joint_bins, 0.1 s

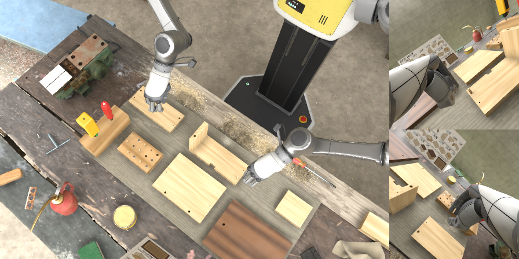R joints 65 70 -89 123 32 -53 80, 613 -236 984, 0 0 -100, 98 19 0, 14, tips 16 36 134, 25 66 135, 6 66 135, -11 43 72. L joints 54 58 -95 110 -16 -45 111, 619 146 901, 29 -18 -94, -91 25 -33, 0, tips 22 -48 87, 19 -52 134, 7 -47 80, -11 -44 72. Torso joints 810. Base. Camera 999 183 2055, -33 -23 -92, -61 79 2

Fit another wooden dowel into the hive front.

128 128 128 129 128 127 128 34 128 128 128 128 128 128 128 128 128 128 128 128 127 125 126 124 125 128 131 0 128 128 128 128 128 128 128 128 128 128 128 128 127 128 128 128
